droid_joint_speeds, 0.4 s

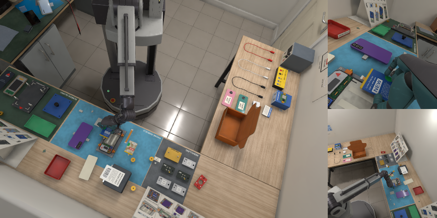R joints -4 71 138 -42 -76 135, 669 -89 42, 32 -10 -94, -37 -93 -2, 22, tips 16 18 108, 16 78 106, 7 32 70, -8 29 64, -17 31 57. Torso joints 710. Base. Camera 1043 123 1272, -40 10 -91, 0 99 11

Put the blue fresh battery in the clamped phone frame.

[-0.10, 0.03, 0.103, 0.01, -0.11, 0.08, 0.93, 0.000, 0.000, 0.000, 0.000, 0.000, 0.000, 0.000, 0.000, 0.000, 0.000, 0.000, 0.000, 0.000, 0.000, 0.000, 0.000, 0.000, 0.000, 0.000]
